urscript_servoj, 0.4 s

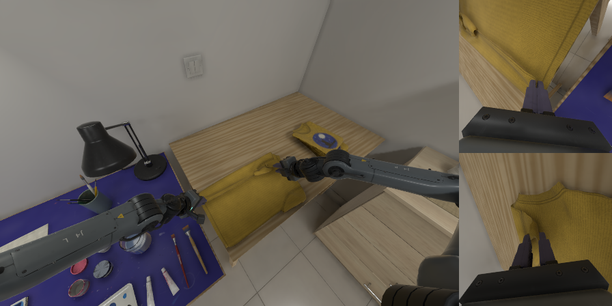R joints 94 92 -116 120 -32 -27 10, 476 -455 54, 64 -3 -77, -77 -6 -64, 18. L joints 101 14 -128 96 -18 -1 -172, 517 -71 32, 21 -55 -81, -19 79 -59, 3. Torso joints 321. Base. Head -30 50. Camera 227 -39 670, 56 -32 -77, -50 -87 0
servoj([1.6451, 1.6039, -2.0266, 2.0912, -0.5564, -0.4647, 0.1800]) # right
rq_move(206) # right
servoj([1.7593, 0.2405, -2.2387, 1.6767, -0.3217, -0.0221, -3.0033]) # left
rq_move(247) # left
set_torso([0.321])
set_base([0.000, 0.000, 0.0000])
set_head([-0.5244, 0.8715])

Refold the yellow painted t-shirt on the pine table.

servoj([1.6753, 1.6207, -1.9784, 2.1158, -0.6971, -0.4336, 0.2347]) # right
rq_move(174) # right
servoj([1.7597, 0.2404, -2.2390, 1.6765, -0.3217, -0.0222, -3.0041]) # left
rq_move(246) # left
set_base([0.000, 0.000, 0.0001])
